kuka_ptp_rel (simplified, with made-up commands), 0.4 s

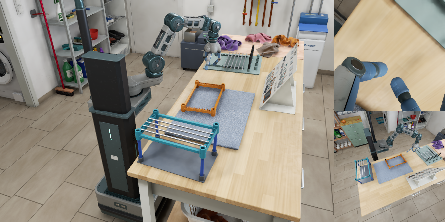R joints 45 -3 27 84 0 70 50, 494 -404 973, -1 1 -100, -4 -100 0, 14, tips 0 -17 158, 124 0 138, 0 16 157, -124 0 138. Torso joints 573. Base. Camera -1336 -840 1812, 77 33 -55, 37 -93 -4

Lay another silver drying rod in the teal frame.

PTP_REL {A1 -2.91, A2 -1.01, A3 9.90, A4 -12.48, A5 0.73, A6 2.48, A7 -2.69}
GRIP(15.0)
